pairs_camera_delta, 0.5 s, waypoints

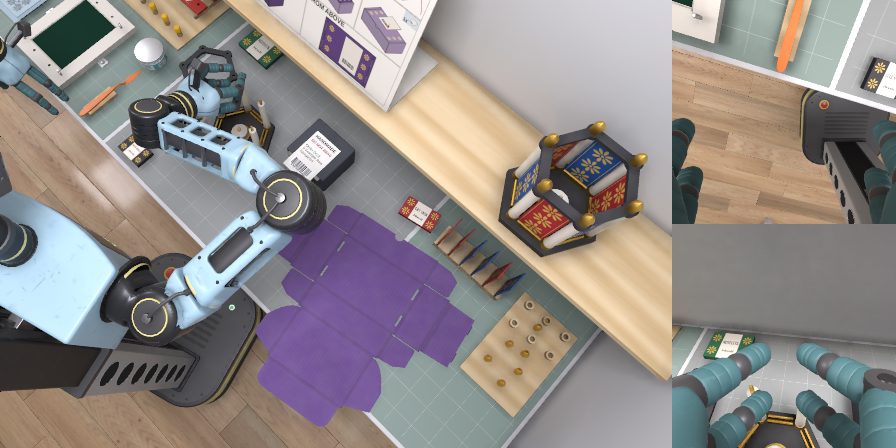R -211 -292 1031, 51 -53 68, 81 57 -16, 16, tips 19 -16 131, 19 16 131, -19 16 131, -19 -16 131. L -652 -288 1087, 0 28 96, 88 45 -13, 112, tips 19 66 131, 19 -66 131, -19 -66 131, -19 66 131. Base. Camera 1154, 0 -28 -96

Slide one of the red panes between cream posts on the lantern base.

R: position x=+183 y=+105 z=+7 rotation rx=-1.8 ry=-0.4 rz=+3.3 grip=+1 thumb thumb_x=+0 thumb_y=-1 thumb_z=+0 index index_x=+0 index_y=+1 index_z=+0 middle middle_x=+0 middle_y=+0 middle_z=+0 ring ring_x=+0 ring_y=+0 ring_z=+0 | L: position x=+0 y=+0 z=+0 | base forward=+0 left=+0 turn_left=+0.0
